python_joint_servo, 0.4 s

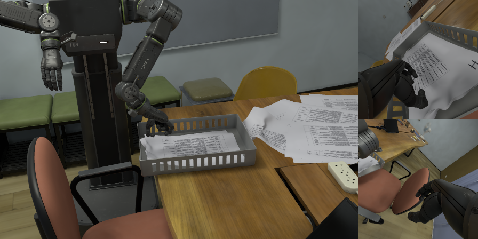R joints 122 40 -118 134 -116 71 -80, 440 -100 1020, 0 0 -100, 100 0 0, 39, tips 13 13 104, 18 65 105, 3 65 105, -10 66 102, -23 68 92. L joints 102 16 -144 89 90 -75 160, 508 217 817, 0 0 -100, 2 -100 0, 20, tips 13 -16 91, 14 -62 92, 6 -36 62, -8 -34 55, -18 -33 50. Torso joints 711. Camera 1834 106 1536, -89 12 -44, 16 99 -5
right.servo_j([2.129, 0.690, -2.053, 2.338, -2.016, 1.239, -1.402])
right.gripper.move(0.039)
right.move_thumb(0.013, 0.013, 0.104)
right.move_index(0.018, 0.065, 0.105)
right.move_middle(0.003, 0.065, 0.105)
right.move_ring(-0.010, 0.066, 0.102)
right.move_little(-0.023, 0.068, 0.092)
left.servo_j([1.776, 0.274, -2.511, 1.555, 1.576, -1.301, 2.801])
left.gripper.move(0.020)
left.move_thumb(0.013, -0.016, 0.091)
left.move_index(0.014, -0.062, 0.092)
left.move_middle(0.006, -0.036, 0.062)
left.move_ring(-0.008, -0.034, 0.055)
left.move_little(-0.018, -0.033, 0.050)
torso.move(0.711)

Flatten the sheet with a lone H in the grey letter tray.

right.servo_j([2.132, 0.691, -2.051, 2.338, -2.010, 1.239, -1.405])
right.gripper.move(0.040)
left.servo_j([1.691, 0.221, -2.519, 1.499, 1.538, -1.289, 2.823])
left.move_thumb(0.014, -0.016, 0.091)
left.move_index(0.014, -0.062, 0.091)
torso.move(0.709)
